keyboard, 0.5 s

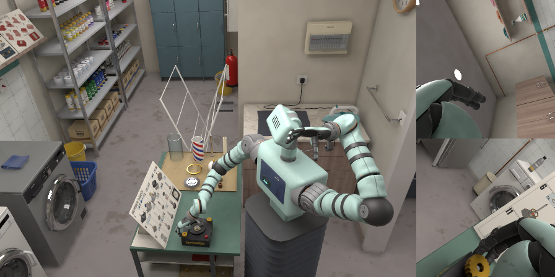R -204 1401 1137, 1 100 -1, -99 1 -12, 22, tips 12 21 104, 21 55 105, 5 56 105. L 260 628 822, -50 21 -84, 81 44 -38, 81, tips 13 10 103, 18 -89 104, 3 -90 105. Base. Camera 2340, -3 57 82, 100 6 0

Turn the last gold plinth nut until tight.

R> a1 r1 e56 x15 L> d1 s1
